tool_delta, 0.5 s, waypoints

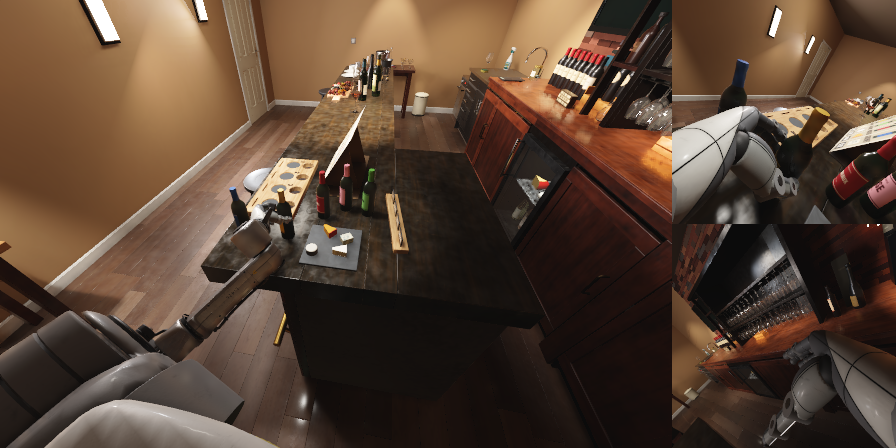R 676 286 244, 1 40 92, 100 -1 -1, 104, tips 9 -10 133, 25 112 135, 6 113 135, -11 113 131. L -182 534 655, 54 53 65, 77 1 -64, 45, tips 13 -18 134, 26 -80 135, 7 -79 135, -11 -44 71. Base. Head 29 41. Camera 638, 0 66 75, 100 0 0

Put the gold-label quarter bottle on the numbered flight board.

R500500500500500500500t500500500i500500500m500500500r500500500 L505500497500500500481t504460488i498521495m499519494r500500495
